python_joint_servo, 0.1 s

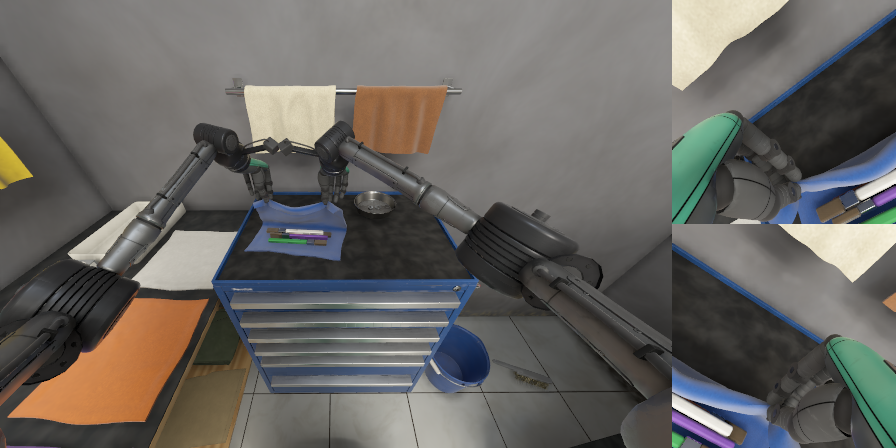R joints 79 5 -66 59 40 -75 53, 649 28 247, 1 8 -100, 100 -4 1, 0, tips 16 40 125, 22 52 126, 5 50 125, -13 47 122, -28 49 109. L joints 62 25 -34 71 40 -78 19, 659 198 247, -1 -9 -100, -100 7 0, 0, tips 15 -38 125, 22 -52 126, 5 -51 125, -12 -47 122, -27 -49 109. Torso joints 360. Base. Head 0 36. Camera 100 0 579, 79 0 -61, 0 -100 0
right.servo_j([1.380, 0.093, -1.147, 1.030, 0.706, -1.316, 0.925])
right.gripper.move(0.000)
right.move_thumb(0.016, 0.040, 0.125)
right.move_index(0.022, 0.052, 0.126)
right.move_middle(0.005, 0.050, 0.125)
right.move_ring(-0.013, 0.047, 0.122)
right.move_little(-0.028, 0.049, 0.109)
left.servo_j([1.083, 0.445, -0.595, 1.243, 0.696, -1.370, 0.332])
left.gripper.move(0.000)
left.move_thumb(0.015, -0.038, 0.125)
left.move_index(0.022, -0.052, 0.126)
left.move_middle(0.005, -0.051, 0.125)
left.move_ring(-0.012, -0.047, 0.122)
left.move_little(-0.027, -0.049, 0.109)
torso.move(0.360)
base.move(0.000, 0.000, 0.000)
head.move(-0.001, 0.629)

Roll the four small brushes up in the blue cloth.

right.servo_j([1.401, 0.042, -1.139, 0.906, 0.709, -1.265, 0.875])
right.move_thumb(0.018, 0.063, 0.115)
right.move_index(0.020, 0.039, 0.120)
right.move_middle(0.005, 0.045, 0.122)
left.servo_j([1.127, 0.404, -0.605, 1.138, 0.688, -1.332, 0.298])
left.move_thumb(0.018, -0.062, 0.114)
left.move_index(0.020, -0.039, 0.120)
left.move_middle(0.005, -0.045, 0.122)
left.move_ring(-0.012, -0.048, 0.122)
head.move(-0.003, 0.629)
